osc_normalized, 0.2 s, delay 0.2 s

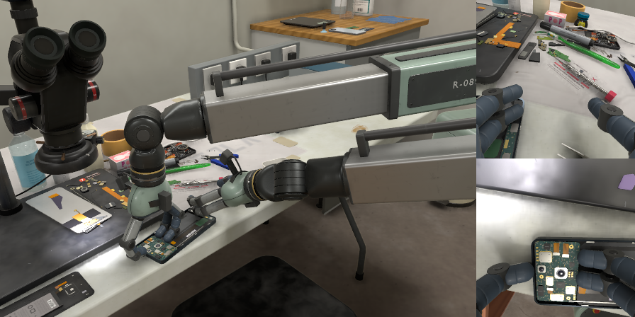R 757 -224 2, 7 1 -100, -71 -70 -6, 40, tips 0 -29 130, 12 28 130, -12 27 130. L 631 -341 32, 52 -72 -46, -78 -62 10, 69, tips 0 44 144, 12 -43 145, -12 -43 145. Camera 711 415 509, -17 -87 -46, -98 21 -3

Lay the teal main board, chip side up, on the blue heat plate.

[-0.004, -0.004, 0.009, -0.037, 0.009, 0.000, 0.60, 0.000, 0.000, 0.000, 0.000, 0.000, 0.000, 0.000, 0.000, 0.000, 0.000, 0.000, 0.000, 0.000, 0.000, 0.000, -0.14, 0.000, 0.000, 0.000, 0.000, 0.000, 0.000, 0.000, 0.000, 0.000]
